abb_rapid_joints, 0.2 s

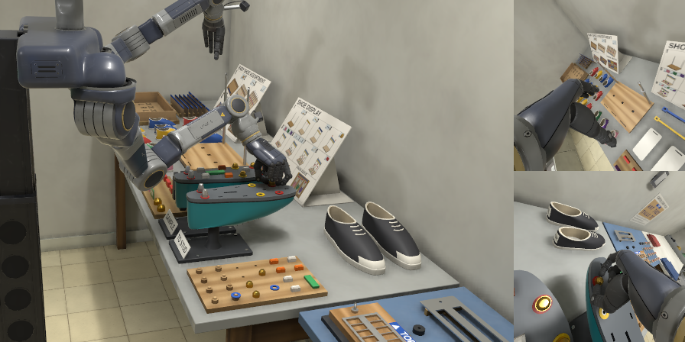R joints -58 53 37 67 -66 -92 61, 550 12 152, 3 -3 -100, 70 -71 4, 10, tips 17 29 107, 19 63 108, 7 45 62, -10 43 56, -22 42 51. L joints 56 100 -57 54 44 -104 54, 540 559 428, -1 0 -100, -34 -94 1, 96, tips 15 12 123, 21 -106 124, 4 -106 125, -13 -107 122, -28 -104 102. Torso joints 644. Base. Camera -42 -1451 753, 33 88 -33, 94 -33 6
T_ROB_R: MoveAbsJ [-58.2,52.5,37.0,66.6,-66.4,-91.6,60.5], vmax, fine, tool0;
T_ROB_R: g_MoveTo 10.4;
T_ROB_R: Set_thumb [17.4,28.9,107.3];
T_ROB_R: Set_index [18.6,63.4,108.1];
T_ROB_R: Set_middle [6.7,45.2,62.5];
T_ROB_R: Set_ring [-10.0,42.8,56.0];
T_ROB_R: Set_little [-21.9,42.0,50.7];
T_ROB_L: MoveAbsJ [56.1,100.1,-57.2,54.5,43.6,-103.8,53.5], vmax, fine, tool0;
T_ROB_L: g_MoveTo 96.0;
T_ROB_L: Set_thumb [15.1,12.0,123.1];
T_ROB_L: Set_index [21.1,-105.7,124.2];
T_ROB_L: Set_middle [4.0,-106.2,125.3];
T_ROB_L: Set_ring [-12.5,-106.9,121.5];
T_ROB_L: Set_little [-28.1,-104.4,102.2];
Set_torso [644.5];
Set_base [0.0,0.0,0.0];

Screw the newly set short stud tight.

T_ROB_R: MoveAbsJ [-58.5,44.3,37.4,81.3,-48.8,-81.8,29.5], vmax, fine, tool0;
T_ROB_R: g_MoveTo 11.9;
T_ROB_R: Set_thumb [17.4,27.9,106.4];
T_ROB_R: Set_index [18.6,63.7,108.1];
T_ROB_R: Set_middle [6.7,44.7,63.9];
T_ROB_R: Set_ring [-10.1,42.4,56.9];
T_ROB_R: Set_little [-21.8,41.5,51.6];
T_ROB_L: MoveAbsJ [56.1,100.0,-57.2,54.4,43.6,-103.8,53.5], vmax, fine, tool0;
